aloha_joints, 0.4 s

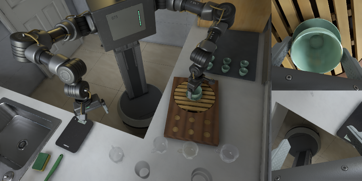R joints 120 38 -124 95 -73 22 143, 549 -344 296, 0 0 -100, 0 -100 0, 110. L joints 89 30 -114 97 -66 -4 1, 514 241 86, 0 0 -100, 42 -91 0, 92. Torso joints 780. Base. Camera 1067 -204 1010, -62 10 -78, 35 92 -16
[1.559, 0.531, -1.990, 1.701, -1.150, -0.065, 0.017, 0.84, 2.095, 0.663, -2.168, 1.662, -1.279, 0.382, 2.503, 1.00, 0.780, 0.000, 0.000, 0.000]

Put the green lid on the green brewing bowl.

[1.588, 0.540, -1.977, 1.726, -1.175, -0.047, 0.033, 0.84, 2.096, 0.663, -2.168, 1.662, -1.279, 0.382, 2.502, 1.00, 0.780, 0.000, 0.000, 0.000]
